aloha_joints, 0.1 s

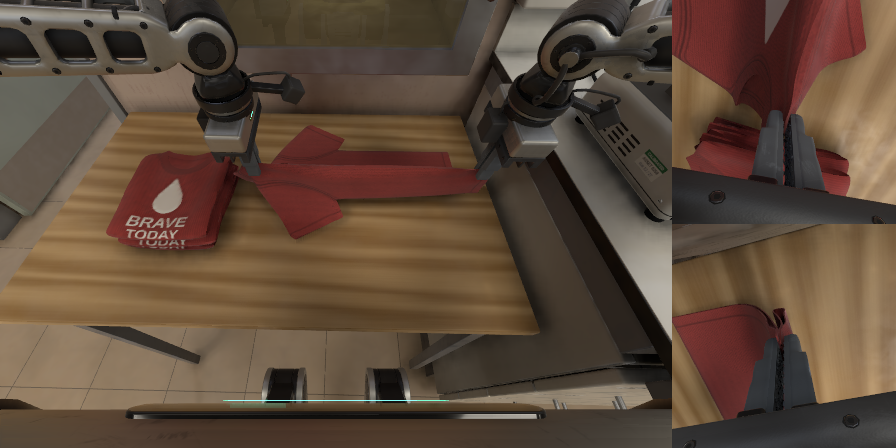R joints 108 54 -117 108 -89 71 -36, 446 -248 863, 11 0 -99, -99 2 -11, 3. L joints 99 37 -105 104 89 -77 -25, 455 139 864, 11 0 -99, -99 2 -11, 4. Torso joints 339. Base. Head 0 56. Camera 111 0 1200, 56 0 -83, 0 -100 0
[1.723, 0.651, -1.833, 1.816, 1.546, -1.336, -0.431, 0.04, 1.880, 0.947, -2.037, 1.893, -1.553, 1.244, -0.633, 0.03, 0.339, 0.000, 0.000, 0.000, 0.000, 0.979]

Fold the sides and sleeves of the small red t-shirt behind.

[1.744, 0.646, -1.816, 1.793, 1.542, -1.345, -0.447, 0.01, 1.901, 0.935, -2.018, 1.871, -1.555, 1.259, -0.640, 0.00, 0.339, 0.000, 0.000, 0.000, -0.003, 0.977]
